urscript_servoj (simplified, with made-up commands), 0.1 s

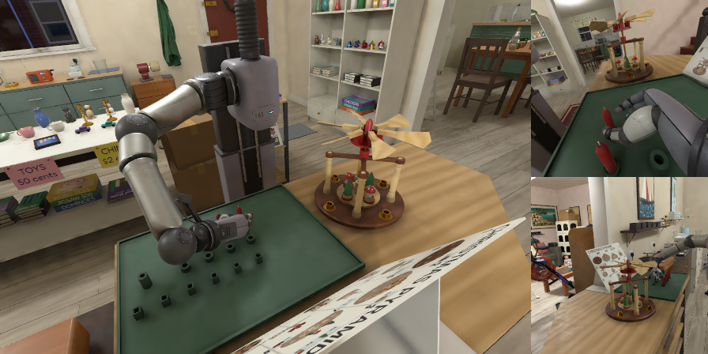R joints 87 60 62 70 -18 -91 -52, 388 -224 55, -78 37 -50, 43 90 0, 18, tips 13 18 104, 13 60 105, 5 37 62, -8 34 55. Torso joints 744. Base. Camera 869 -360 485, -76 35 -54, 46 89 -7
servoj([1.5127, 1.0388, 1.0756, 1.2228, -0.3143, -1.5826, -0.9154])
rq_move(198)
set_thumb([0.013, 0.018, 0.104])
set_index([0.013, 0.060, 0.105])
set_middle([0.005, 0.037, 0.062])
set_ring([-0.008, 0.034, 0.055])
set_torso([0.744])
set_base([0.000, 0.000, 0.0000])

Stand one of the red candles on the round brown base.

servoj([1.5110, 1.0610, 1.0683, 1.2686, -0.3214, -1.5530, -0.9186])
rq_move(213)
set_thumb([0.013, 0.021, 0.104])
set_index([0.013, 0.055, 0.105])
set_ring([-0.008, 0.034, 0.056])
set_base([0.000, 0.000, 0.0003])
